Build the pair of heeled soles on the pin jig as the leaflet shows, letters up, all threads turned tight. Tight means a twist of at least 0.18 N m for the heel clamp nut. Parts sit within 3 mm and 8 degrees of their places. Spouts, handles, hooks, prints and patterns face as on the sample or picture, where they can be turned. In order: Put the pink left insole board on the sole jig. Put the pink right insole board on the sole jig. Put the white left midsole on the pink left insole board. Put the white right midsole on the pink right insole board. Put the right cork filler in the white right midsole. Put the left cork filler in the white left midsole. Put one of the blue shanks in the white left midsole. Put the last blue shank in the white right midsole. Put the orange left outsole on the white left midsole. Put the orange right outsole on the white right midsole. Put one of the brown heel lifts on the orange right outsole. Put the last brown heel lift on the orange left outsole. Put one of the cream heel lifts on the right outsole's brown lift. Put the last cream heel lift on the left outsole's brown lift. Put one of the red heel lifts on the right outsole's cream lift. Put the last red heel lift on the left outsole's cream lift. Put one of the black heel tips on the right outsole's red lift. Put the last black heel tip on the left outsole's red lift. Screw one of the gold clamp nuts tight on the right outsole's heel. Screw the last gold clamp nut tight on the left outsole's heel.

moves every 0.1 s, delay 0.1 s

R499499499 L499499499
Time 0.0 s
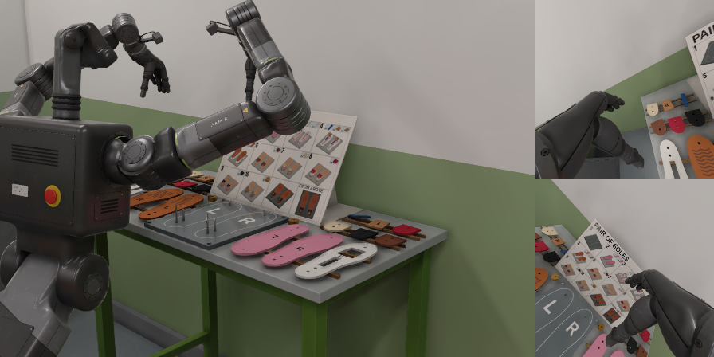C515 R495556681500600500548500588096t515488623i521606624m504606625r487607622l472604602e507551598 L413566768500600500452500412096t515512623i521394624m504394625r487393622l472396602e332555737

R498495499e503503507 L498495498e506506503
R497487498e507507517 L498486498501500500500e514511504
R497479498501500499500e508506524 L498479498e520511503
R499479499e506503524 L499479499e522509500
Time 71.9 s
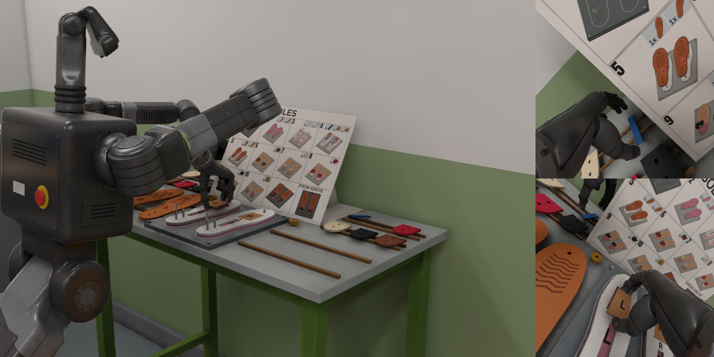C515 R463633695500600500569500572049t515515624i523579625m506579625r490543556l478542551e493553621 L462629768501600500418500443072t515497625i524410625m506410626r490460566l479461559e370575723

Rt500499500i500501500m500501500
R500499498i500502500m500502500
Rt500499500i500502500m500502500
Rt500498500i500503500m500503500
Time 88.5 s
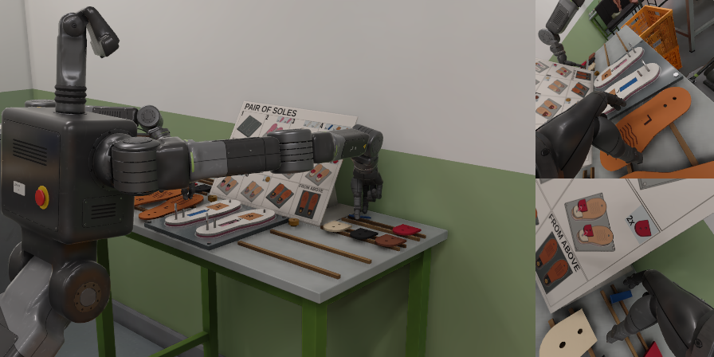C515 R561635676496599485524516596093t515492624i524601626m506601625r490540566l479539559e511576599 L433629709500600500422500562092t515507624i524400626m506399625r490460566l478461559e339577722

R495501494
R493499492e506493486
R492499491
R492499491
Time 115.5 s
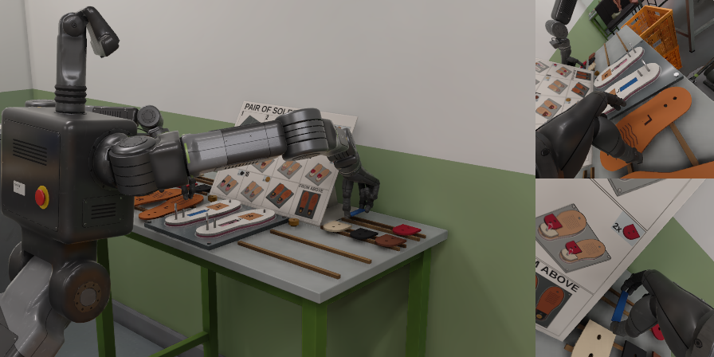C515 R556629670500600500568500573060t515508625i524582626m506583625r490540559l479540553e516559576 L433629709500600500422500562092t515507624i524400626m506399625r490460566l478461559e339577722

R456491462r500501498l500501498e500485457
R451493465e499491462
R447492474e497490472
R443494482500501501500t500512499r499501499l500501499
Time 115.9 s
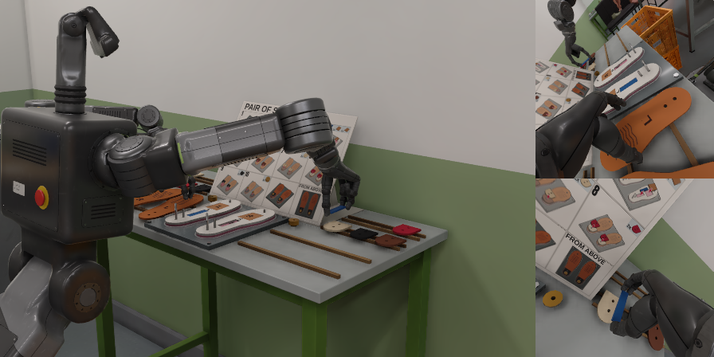C515 R539625656500600500568500573060t515508625i524582626m506583625r491541557l479541551e516554560 L433629709500600500422500562092t515507624i524400626m506399625r490460566l478461559e339576722

R440495492
R439493500
R439494505r500502499
R440493509499500500500e496486530
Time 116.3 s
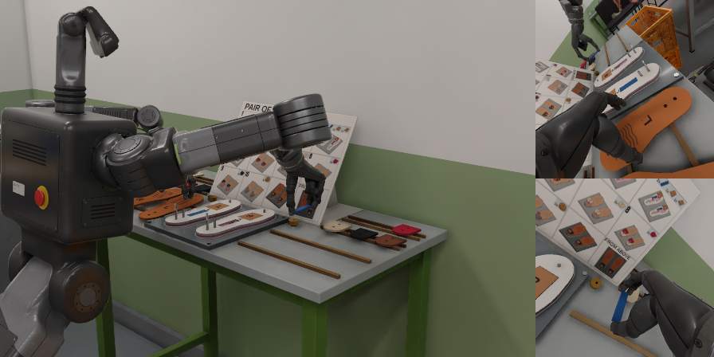C515 R518623653500600500569500573060t515508624i524582626m506583625r490541556l478542551e515552560 L433629709500600500422500562092t515507624i524400626m506399625r490460566l478461559e339577722

R441494512e494484538
R442494514e492485542
R442496514e490488545
R446499513e488490545
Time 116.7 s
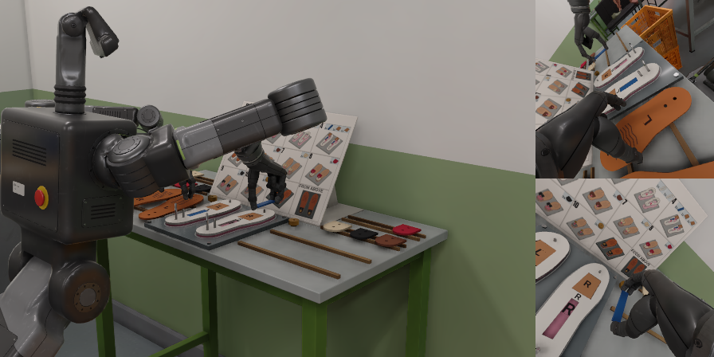C515 R495621658500600500569500573060t515508624i524582626m506583625r490543556l478542551e513547573 L433629709500600500422500562092t515507624i524400626m506399625r490460566l478461559e339577723

R457510510
R470523506500501501500
R484526502
R494521500
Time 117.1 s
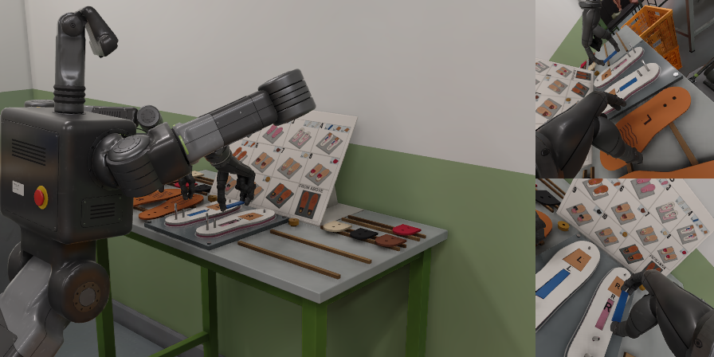C515 R477625662500600499569500572060t515508624i524582626m506583625r490543556l478542551e509546590 L433629709500600500422500562092t515507624i524400626m506399625r490460566l478461559e339577723

R499512499
hold
hold
hold
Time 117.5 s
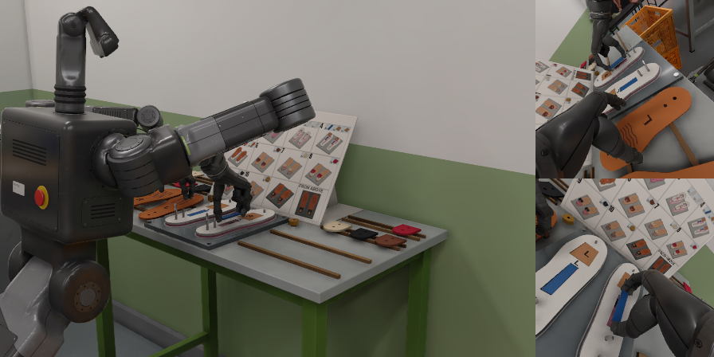C515 R475631663499600500569501572060t515508624i524582626m506583625r490543556l478542551e510550593 L433629709500600500422500562092t515507624i524400626m506399625r490460566l478461559e339577722

hold
hold
R501499498t502512499
hold
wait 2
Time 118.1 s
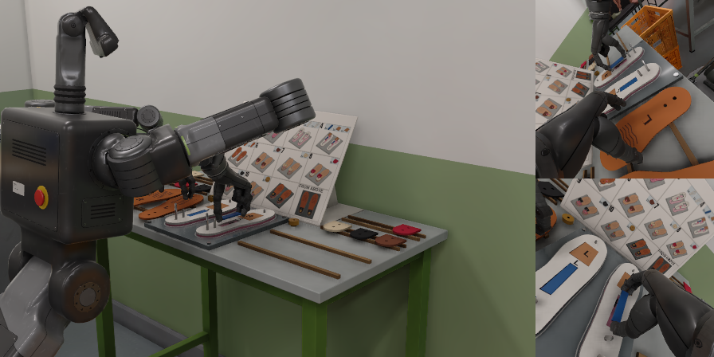C515 R476631663499600500569501572060t516508624i524583626m506583625r490543556l478542551e510550593 L433629709500600500422500562092t515507624i524400626m506399625r490460566l478461559e339577722

R500501497
R500503496500501500500
R500504496
R500504498
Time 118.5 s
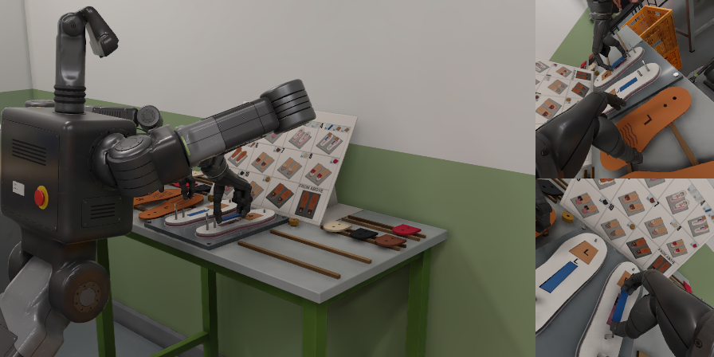C515 R476632662499600499570501571060t516508624i524583626m506583625r490543556l478542551e510551593 L433629709500600500422500562092t515507624i524400626m506399625r490460566l478461559e339577722

Re498500503
R500501499t500509500i500495499m500496499
Rt500503500i500498500m500499500
Rt500499500i500501500m500501500
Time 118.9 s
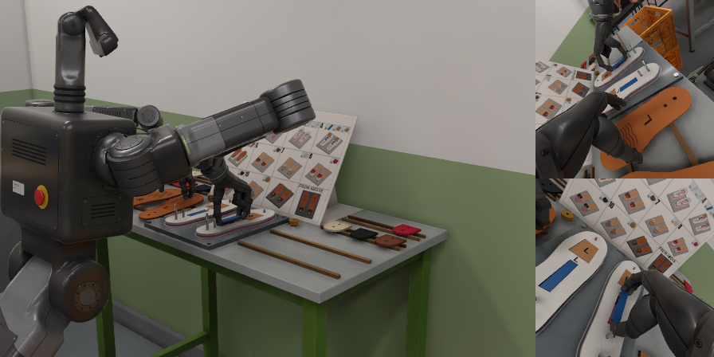C515 R476633662499600499570501571060t516507624i524583625m506583625r490543556l478542551e510551593 L433629709500600500422500562092t515507624i524400626m506399625r490460566l478461559e339576722

Rt500499500i500502500m500502500
Rt500498500i500502500m500502500
Rt500497500i500502500m500503500
Rt500496500i500503500m500504500
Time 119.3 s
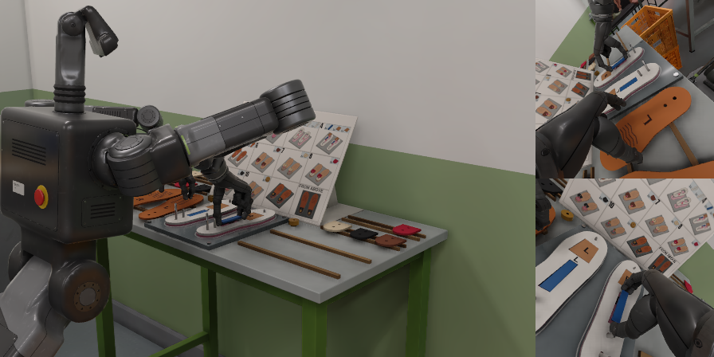C515 R476633662499600499570501571064t516506624i524585625m506585625r490543556l478542551e510551593 L433629709500600500422500562092t515507624i524400626m506399625r490460566l478461559e339577722

Rt500495500i500503500m500505500
Rt500494499
hold
Rt499501500i500497500m500498501r500497511l501497509
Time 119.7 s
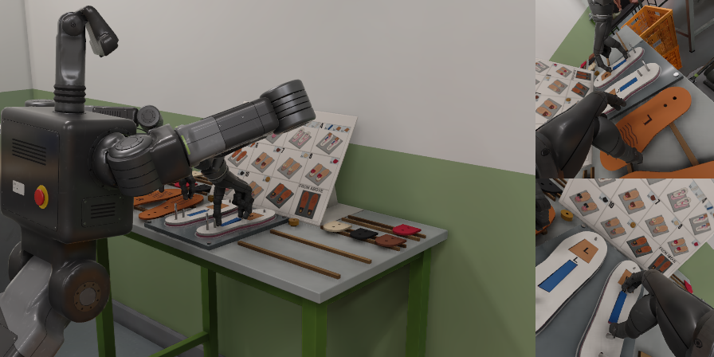C515 R476633662499600499570501571068t516505624i524588625m506589625r490543556l478542551e510551593 L433629709500600500422500562092t515507624i524400626m506399625r490460566l478461559e339576722

R498500497t499504500i500495500m500495500
R497500497
R498500497t500504500i500495500m500495500
Rt500505500m500495500
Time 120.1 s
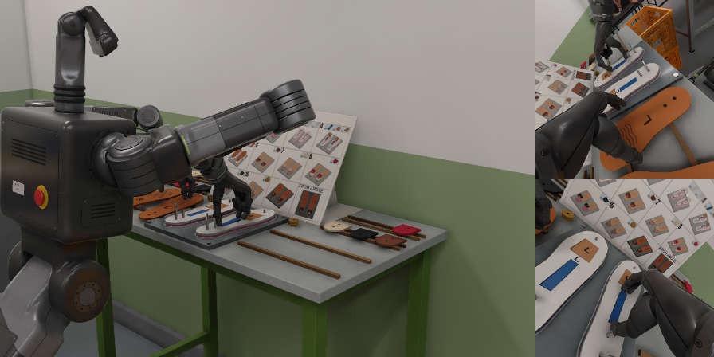C515 R475633661499600499570501571059t515510624i524583625m506585625r490540566l479538560e510551594 L433629709500600500422500562092t515507624i524400626m506400625r490460566l478461559e339576722

R499499498t500502500i500499500m500499500
Rt500507500i499497500m500497500r500500498l500501499
Rt501510499i499495499m500495499r500500497l500500497
Rt501512499i499493499m500494499r500500497l501500497
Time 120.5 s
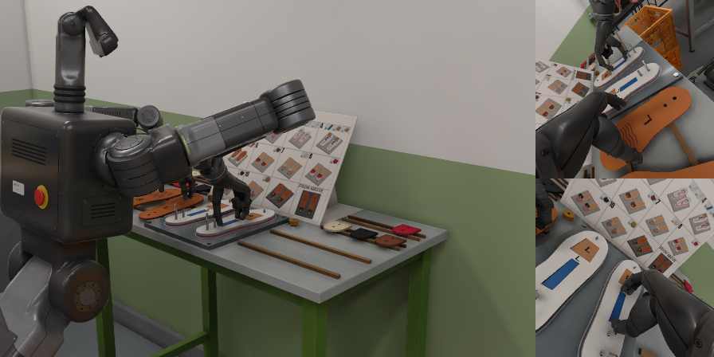C515 R475633661499600499570501571048t515516624i523579625m506581625r490540565l479539558e510551594 L433629709500600500422500562092t515507624i524400626m506399625r490460566l478461559e339577722

R500495499t500497500i500501500m500499500r500500501l500500501
R500490499m500502501l500500502
R500486499
R500487498
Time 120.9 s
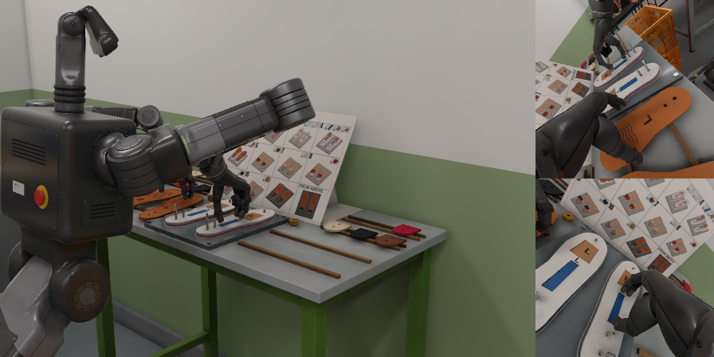C515 R475631661499600499570501571049t515515624i523580625m506580625r490540565l479539559e510550593 L433629709500600500422500562092t515507624i524400626m506399625r490460566l478461559e339577722

R500491499
hold
hold
hold
R500493498t500495500i500505500m500505500 L499506497t500499500i500501500
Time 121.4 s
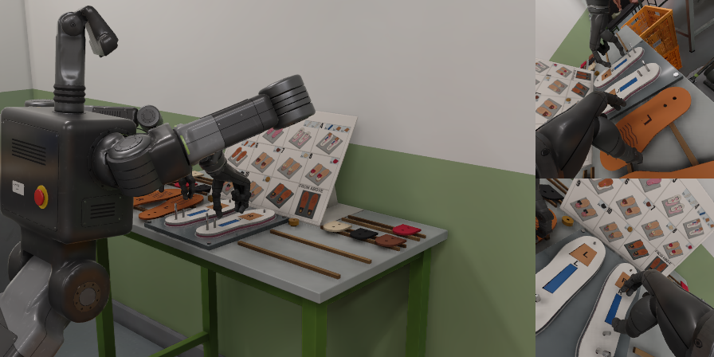C515 R475628661499600499570501571051t515514624i523580625m506580625r490540566l479539559e509548592 L433629709500600500422500562092t515507624i524400626m506399625r490460566l478461559e339576722

R501486498t500489500i500511500m500511500 L498513495t500493501i500503500m500503500r500500499
R507479497t500489500i500511500m500511500e499486487 L497518495t500498500i500501500m500502500r500501500
R516478494 L499517497t500496501i500501500m500502500r500501500
R530484490500501500500 L500514499t500489501i499505501m500506500r500500498l501500498
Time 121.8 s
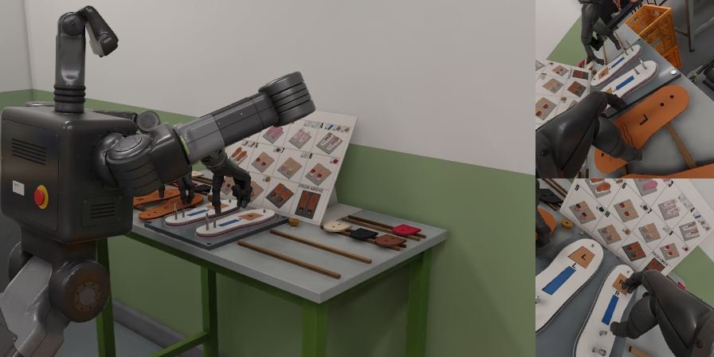C515 R477623661499600499570501571072t515504624i523591625m506591625r490540566l479539559e509544587 L432634708500600500422500562086t515503625i524401626m506401625r490460566l478461559e339579722

R542493487 L501509499t500498500i500504500m500504500r500499500l501500500
R550499485500501500500 Lt500502499m500505500
R553501484e509510456 Lt500501500i500499500m500502500r500500501
R554502483501501499500e506510458 L499500499t500489501i500502501m500504500r500500498l500500499
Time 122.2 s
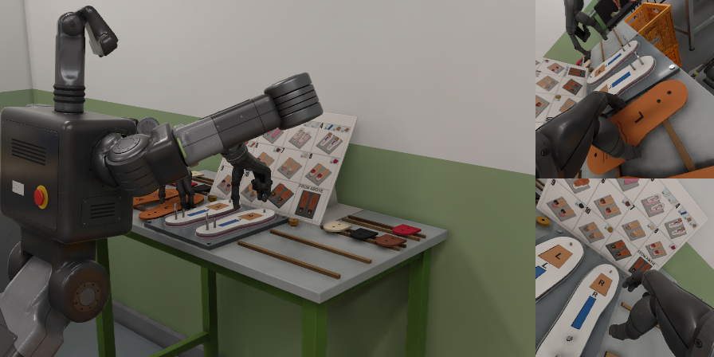C515 R491620657499600499571501571074t515502624i523592625m506592625r490540566l479539559e513546575 L432638708500600500422500562081t515501625i524405626m506405625r490460565l479461559e339580722

R554502484e504510461 Lt500481501i499507501m500508500r500500497l500500497
R553501484500501499500 Lt500481501m500509500l501500497
R553501484 Lt500483500i499508500m500512499r500500497
R553502484500502500500 Lr500500497l501499498
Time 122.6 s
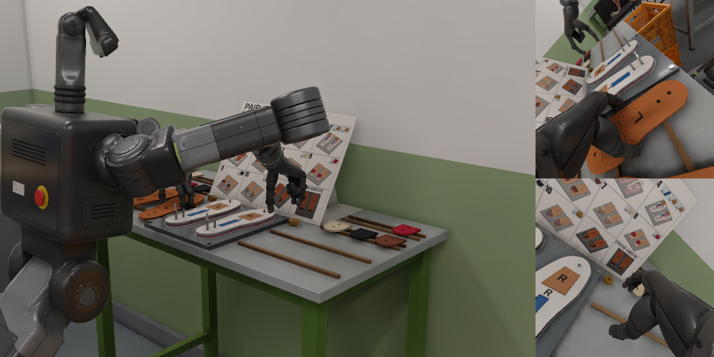C515 R512621650500600500571500570075t515502624i523592625m506592625r490540566l479539559e515550559 L432638708500600500422500562077t515498625i523406626m506406625r490460563l479461557e339580722

R553501484e501517478 Lt501483500i500508501l500500498
R553501484e501518481 Lr500500497l500500498
R553501484500501499500e500512485 Lm500511500l500500498
R553501485
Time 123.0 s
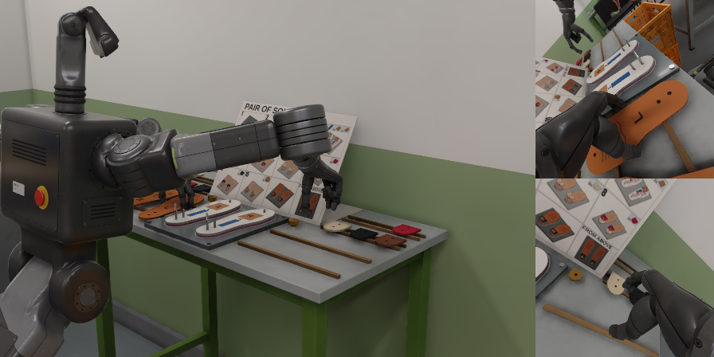C515 R536622643499600500573501569075t515502624i523592625m506592625r490540566l479539559e515558548 L432638708500600500422500562077t515498625i524407626m506407625r490460560l479461554e339580722

R553501485501501499500 Lt500482500r500499498l500499498
R552501484 L499494500
R551502484500501499500 L500485499
R548505486500501499500e503504507 L502471497r500499498l500499499
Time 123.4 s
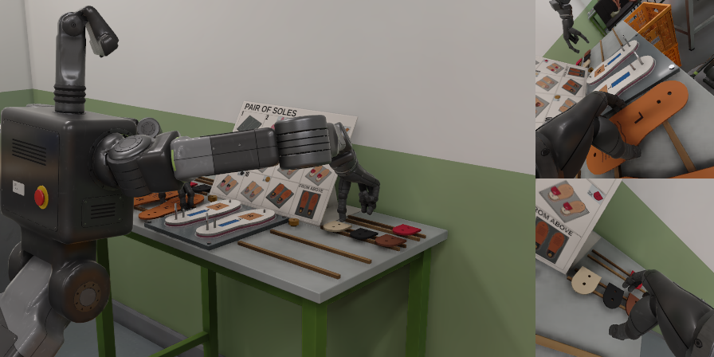C515 R555623638500600500573500568075t515502624i523592625m506592625r490540566l479539559e515560546 L432638708500600500422500562077t515498625i524407626m506406625r490459558l479460552e339580722

R540509488 L506460494500501500500
R526511492 L516459487500504499500
R512512496 L526466479500506500500r499498499e531486505
R504508499 L535479471500508500500e543489505
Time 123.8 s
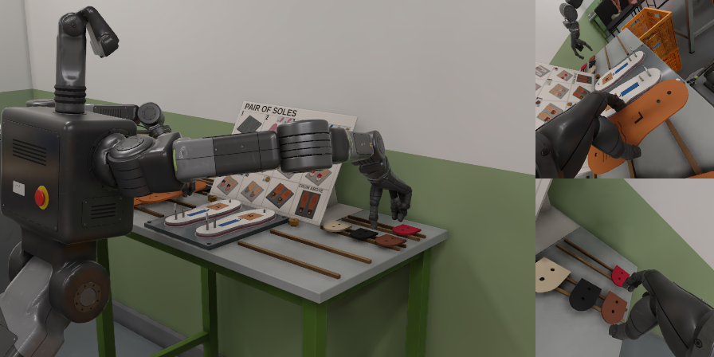C515 R572627633500600500574500567075t515502624i523592625m506592625r490540566l479539559e516562549 L435625705500600500423500564077t515498625i524407626m506407625r490458556l478459551e341576723

R500502499500501500500 L540490467500509500500e549493503
L539499467500509500500e550499500
L534501472500508500500e544501498
L523504480500506499500e532503497
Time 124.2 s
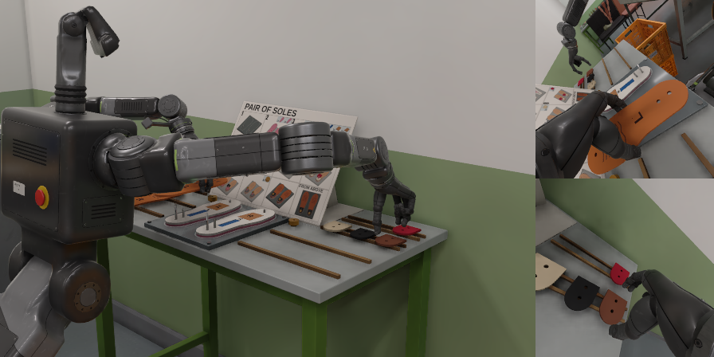C515 R573629633500600500575500567075t515502624i523592625m506592625r490540566l479539559e516563550 L451620693500600500431499572077t515498625i524407626m506406625r490457556l478459551e360573724

R498499500 L513506488e518504498
L504503495500501499500
L500501499
hold
